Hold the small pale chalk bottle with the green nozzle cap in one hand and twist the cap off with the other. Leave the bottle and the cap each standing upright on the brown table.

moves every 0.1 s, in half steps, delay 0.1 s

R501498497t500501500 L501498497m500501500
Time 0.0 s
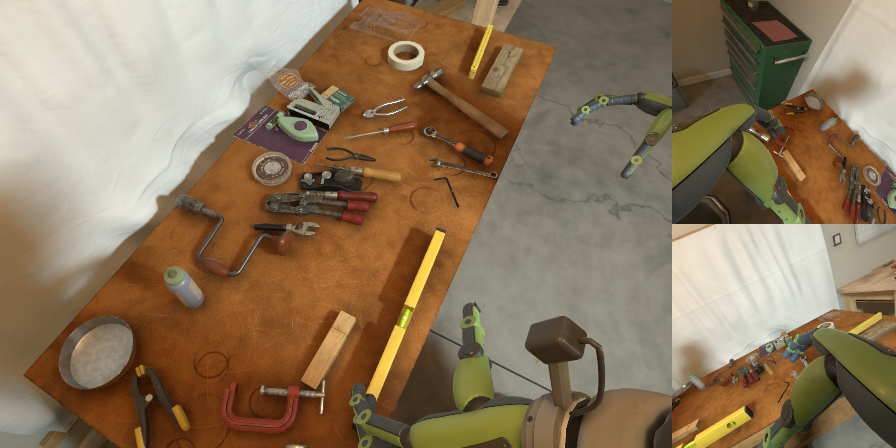C558 R621653388421554470457487589118t515472641i523610644m506610644e710557331 L517606279488571570578463551118t515527641i523390644m506390644e622521209

R498498496499502498500t500506502i500494500m500494500 L493504499502502499500t500495502i500506500m500506500
R495496494498504496500t500511502i500488500m500488500 L479512504504502495500t500489502i500512500m500512500
R487492489498508492500t500511504i500488500m500488500 L457526508506506490500t500489502i500512500m500512500
R479490486497514490500t500512501i500488500m500488500 L435540513511508486500t500491503i500512500m500512500
R472486481495518487500t500510500i500488500m500488500 L413556518515512481500t500491501i500512500m500512500
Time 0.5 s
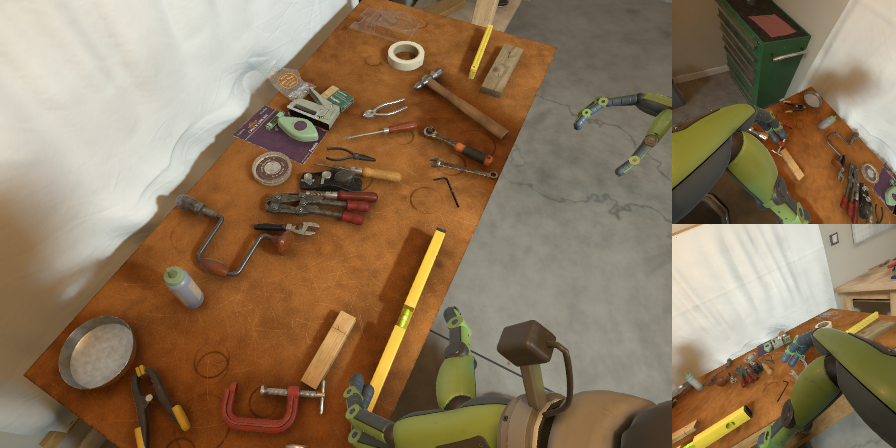C558 R620652387422556472460490591097t515485645i523597644m506597644e709555329 L512609280493569572577458548098t515516644i523403644m506403644e611519208

R465484475494524483500t500506498i500488500m500488500 L396568522519512479500t500491500i500510500m500510500
R460482471494526479500t500505499i500488500m500488500 L385574525520514478500t500495498i500505500m500505500
R459482469493528477500t500506501i500488500m500488500 L381578527519514481500t500497499i500503500m500503500e299528507
R461484468493528477500i500495500m500494500 L386580527519512484500t500499498
R462484470493528477500t500508499i500495500m500495500 L390576527518510486500t500496498i500501500m500501500
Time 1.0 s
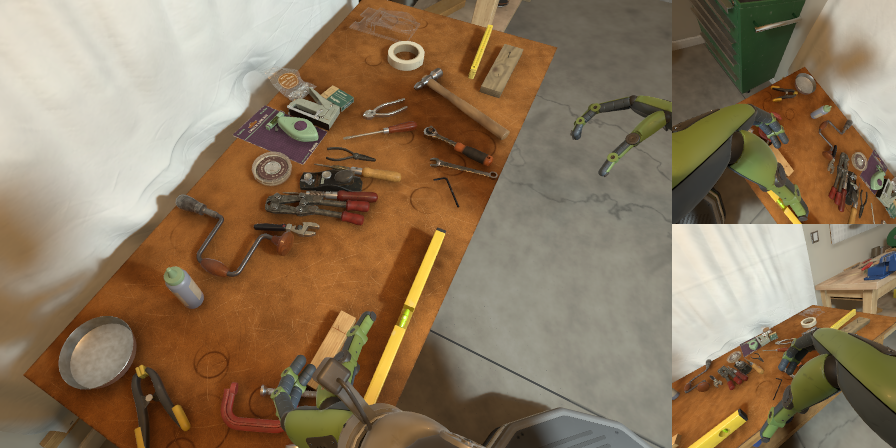C558 R612650383426565483476498597069t515495645i523579644m506579644e702546320 L490623286510559580574441533081t515509644i523413644m506413644e571522206

R463484472493526477500t500506500i500497500m500497500 L394572525519510488500
R460482471493528477500t500509501 L392572526518510491500t500497500
R460482471493528477500t500506501i500495499m500497499 L388572528518510495500t500499500i500501500m500501500
R458480470493530477500t500501500i500499500m500499500 L387574529520510499500t500495502i500504500m500502500
R458480470493530477500t500502501i500499500 L385574530519510502500t500498500i501500500m501500500
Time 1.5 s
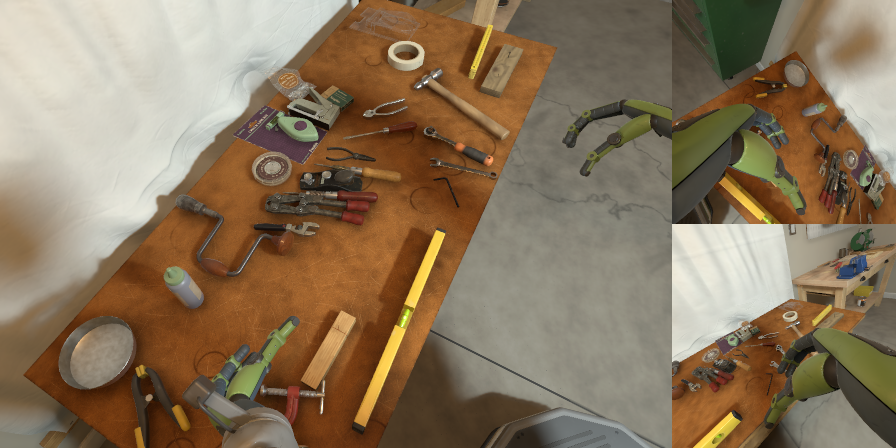C558 R605648378435576492496506600056t515504645i523574643m506575643e685537305 L469638292521548585571433520077t515506644i523415644m506414644e544532222

R456480471493530477500t500502500i500502500 L387574529519508506500t500499500i500499500m500499500
R456480471493530477500 L388574531516508510500m500499500e388600540
R456480471493530477500i500501500 L389574530516508514500
R456478471493530477500 L388574531514508518500
R456480471492530475500 L388572531514508522500
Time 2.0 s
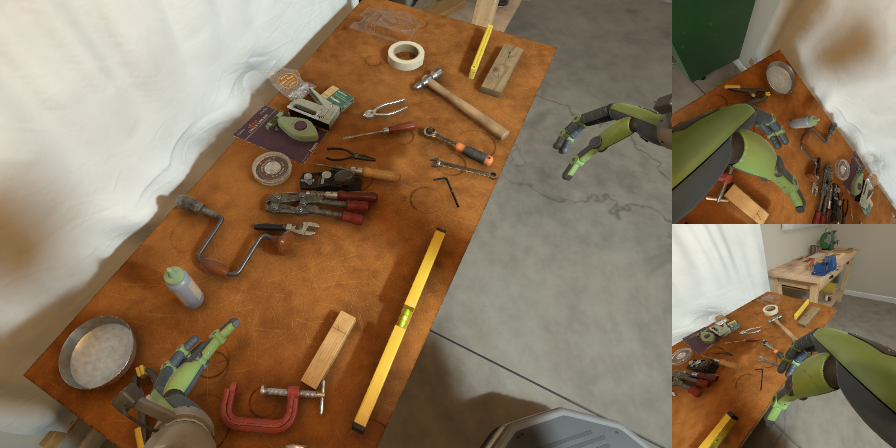C558 R596645373447585500518511598054t516506646i523576644m506576644e663536285 L445653299524539589576436508076t515504644i523414644m506414644e521552231

R456480471492530475500 L389572532511508526500
R456482471492530475500 L390570532511510530500
R456482471493530477500e426538444 L390570532508510534500
R457482473493530477500e433542458 L390570532508510538500
R457482473493528477500 L392572535508510541500
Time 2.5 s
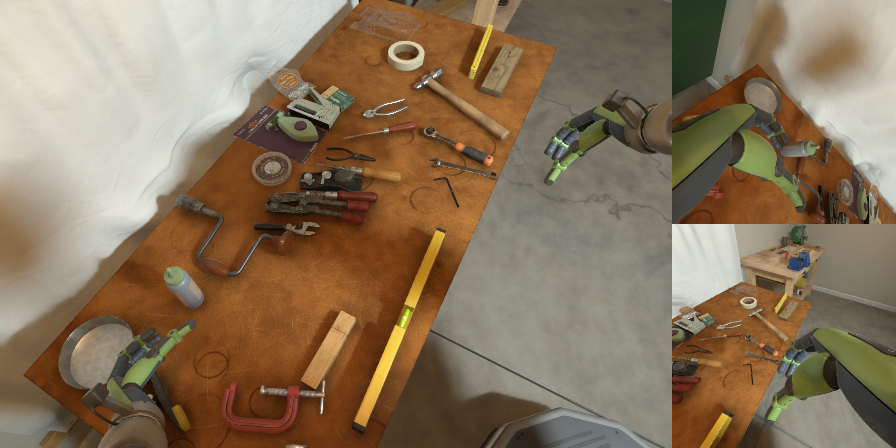C558 R588642367463593504540512591054t516506646i523576644m506576644e647542271 L422668306523538589588452497076t515505644i523414644m506414644e506578234

R457482473493528477500 L397574540506510542500
R457484473493528477500 L404576545504510543500
R458484474494528479500 L421578552502510544500
R464486478494526479500 L439576556502510544500
R470488482494522483500 L469570558500510540500
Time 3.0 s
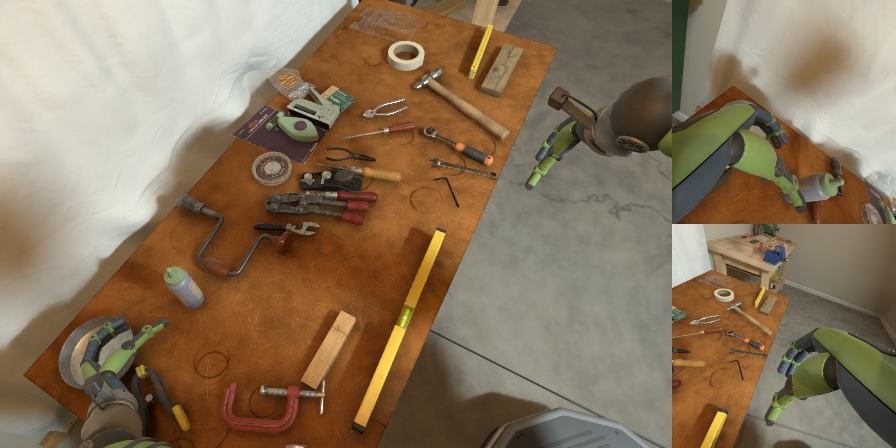C558 R579639363479598505558509581054t516506646i523576644m506576644e636552267 L404685315520543588597480488076t515505644i523414644m506414644e498612239

R474490484494518485500 L493560557500510536500
R478490484495514489500 L512544550501508529500
R484492486495510491500 L518530540500504522500
R493494490497506495500 L516516523500502513500
hold
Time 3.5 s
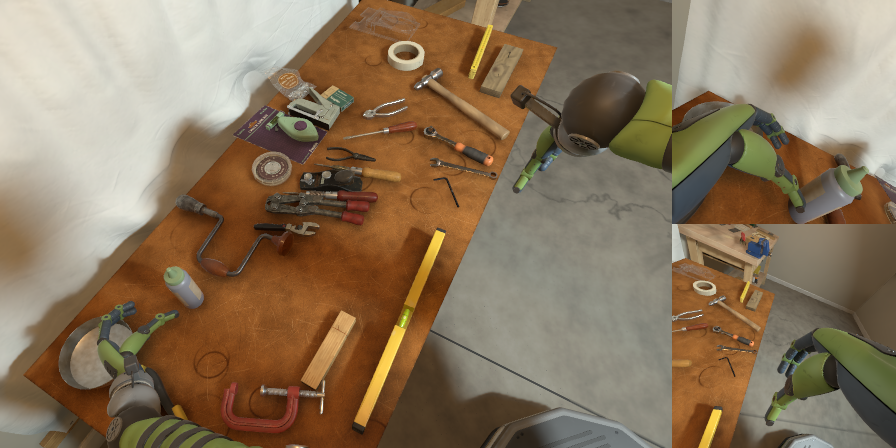C558 R575638360487599503567506574054t516506646i523576644m506576644e631559269 L404695325516546587599499483076t515505644i523414644m506414644e500627243

hold
hold
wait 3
R504496500 L505492497
L507492496
hold
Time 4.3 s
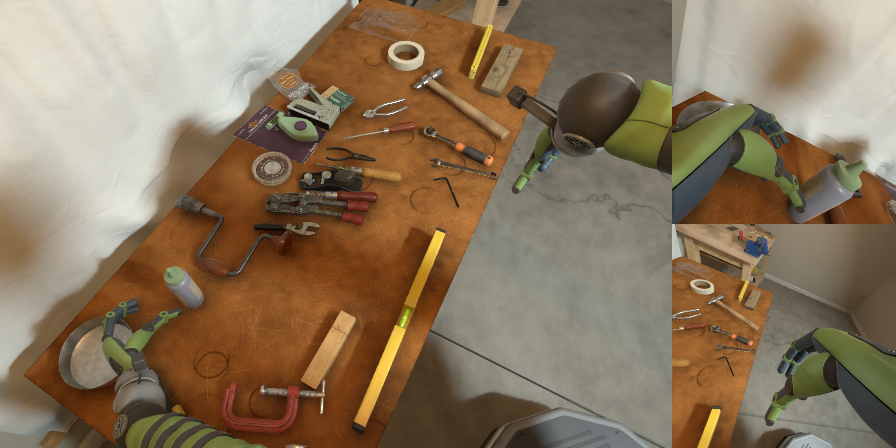C558 R575637360488599503567506574054t516506646i523576644m506576644e631559269 L404695325515546587598500483076t515505644i523414644m506414644e500626243

hold
R504498498
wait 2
L514504506
L526514516
L542526534
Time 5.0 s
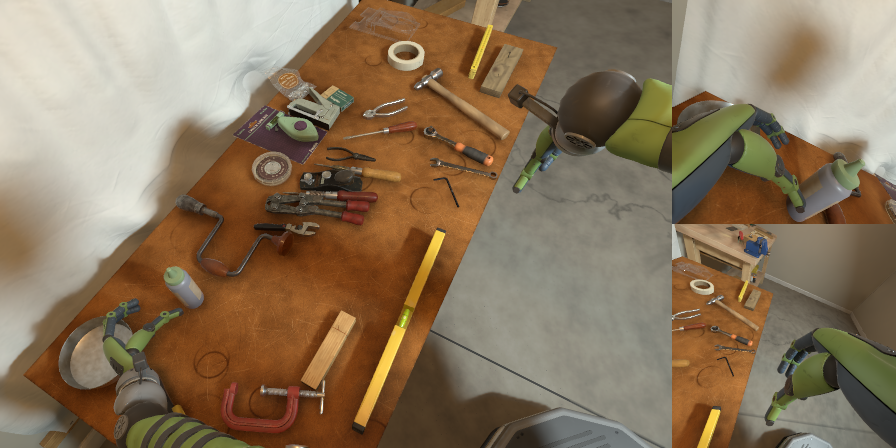C558 R575637360488599503567506574054t516506646i523576644m506576644e631559269 L406696326515546587599500483076t515505644i523414644m506414644e499625242

L555536550
L562538565
L563536575
L557530572
L550524567t500497501i500503500m500503500
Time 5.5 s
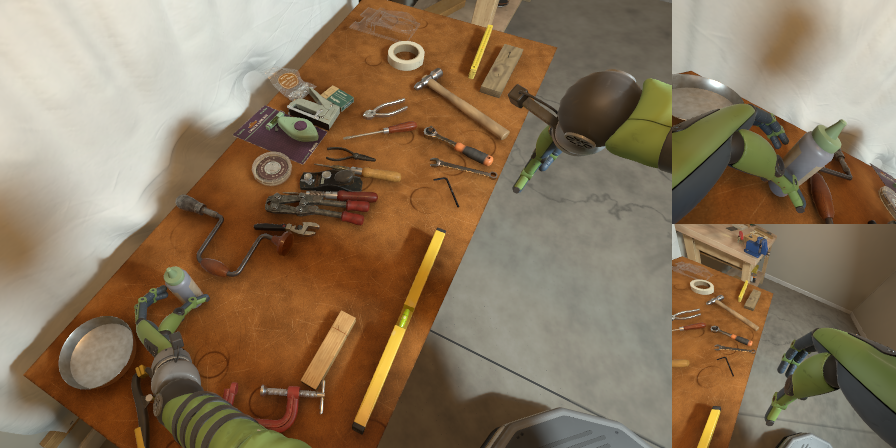C558 R575637360488599503567506574054t516506646i523576644m506576644e631559269 L416704339515546587599500483076t515505644i523414644m506414644e500625246

L537518551t500492501i500508500m500508500
L527512535t500488502i500512500m500512500
L517504520t500488501i500512500m500512500
L510500511t500488501i500512500m500512500
Lt500488501i500512500m500512500
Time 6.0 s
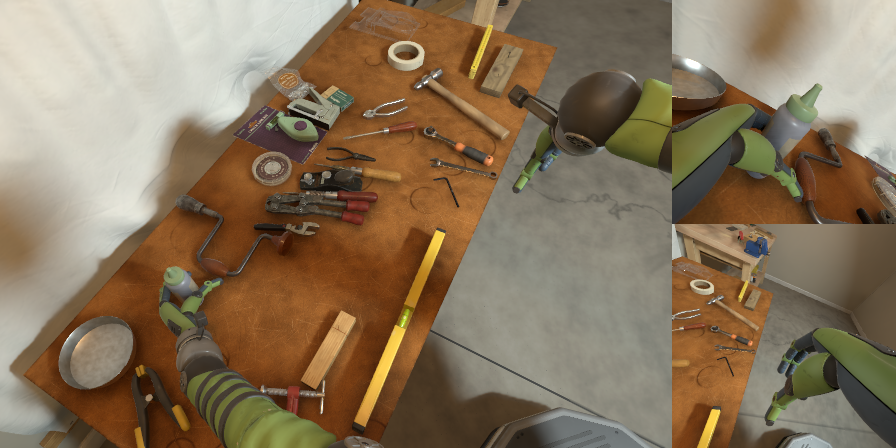C558 R575637360488599503567506574054t516506646i523576644m506576644e631559269 L421707346515546587599500483047t515490646i523428644m506428644e501627249

Lt499488500i500512500m500512500
Lt499500500i500501500m500512500
Lt500494501i499503499m500500499
Lt501478501i498513495m500501497
Lt503461498i497522491m500504495
